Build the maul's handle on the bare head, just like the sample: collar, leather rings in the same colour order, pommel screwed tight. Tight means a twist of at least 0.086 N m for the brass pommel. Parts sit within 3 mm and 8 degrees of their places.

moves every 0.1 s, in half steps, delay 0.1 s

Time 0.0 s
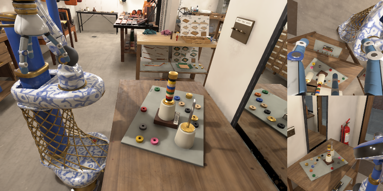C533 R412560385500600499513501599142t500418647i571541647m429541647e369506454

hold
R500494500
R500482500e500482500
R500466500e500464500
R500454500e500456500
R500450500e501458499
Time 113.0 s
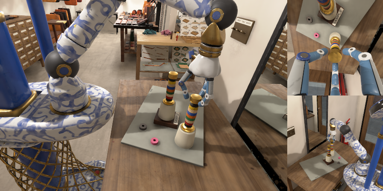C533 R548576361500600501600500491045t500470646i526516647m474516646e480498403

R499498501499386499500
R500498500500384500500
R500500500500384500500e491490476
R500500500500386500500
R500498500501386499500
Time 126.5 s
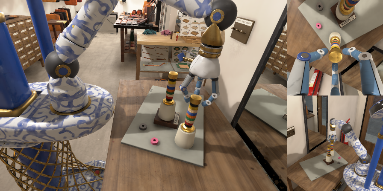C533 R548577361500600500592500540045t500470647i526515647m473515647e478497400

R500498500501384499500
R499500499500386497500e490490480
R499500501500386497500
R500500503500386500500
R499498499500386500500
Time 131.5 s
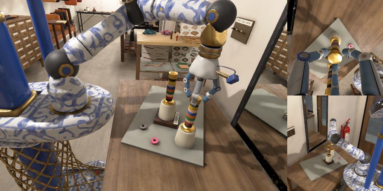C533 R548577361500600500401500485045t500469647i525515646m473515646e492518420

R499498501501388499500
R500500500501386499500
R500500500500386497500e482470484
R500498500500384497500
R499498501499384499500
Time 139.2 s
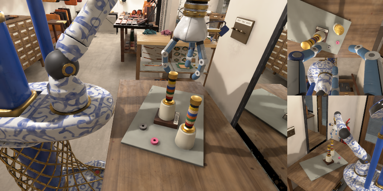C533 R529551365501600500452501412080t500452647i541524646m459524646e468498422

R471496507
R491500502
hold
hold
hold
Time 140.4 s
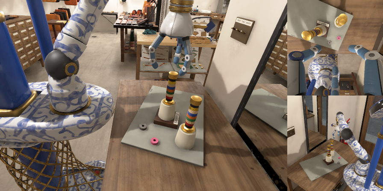C533 R523550367500600501452500412080t500452647i541524646m459524646e466497423

done
